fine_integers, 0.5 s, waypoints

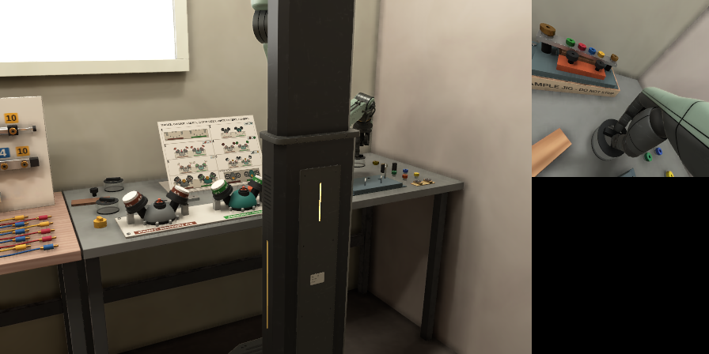R 413 -568 100, 0 0 -100, 77 -63 0, 0, tips 19 42 149, 22 68 150, 8 53 77, -14 51 69. Base. Camera -1236 687 568, 86 -43 -27, -44 -90 0
41262,-56834,9970,28349,13460,18,0,1924,4202,14854,2220,6804,15032,814,5330,7680,-1357,5074,6859,0,0,0

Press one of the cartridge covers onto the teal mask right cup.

36008,-48133,14774,28942,12786,1189,5,2021,4996,14639,2358,5923,14737,812,5342,7646,-1354,5087,6819,25,0,-6
